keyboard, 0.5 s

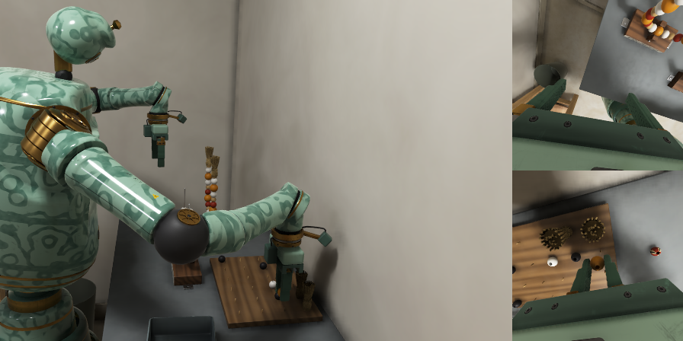R 89 522 936, 0 100 1, 23 1 -97, 24. L -305 369 1493, 0 100 -1, 36 -1 -93, 110. Base. Camera 583, 1 25 97, 100 -6 0

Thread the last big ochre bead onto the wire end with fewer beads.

R> a66 r78 w64 x24
